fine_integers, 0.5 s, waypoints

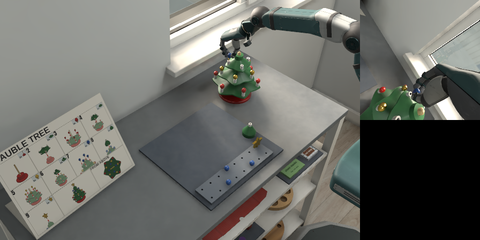R 721 38 216, 3 -12 -99, 98 20 0, 9, tips 16 34 124, 24 58 125, 6 59 125. Camera -146 1190 1195, 52 -52 -68, -71 -71 0
72147,3791,21628,19211,23593,-1131,882,1567,3437,12401,2424,5781,12508,613,5855,12504

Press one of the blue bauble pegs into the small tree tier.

72293,3878,20178,19367,23581,-1128,0,1741,5284,11716,2201,4810,12142,571,4881,12023
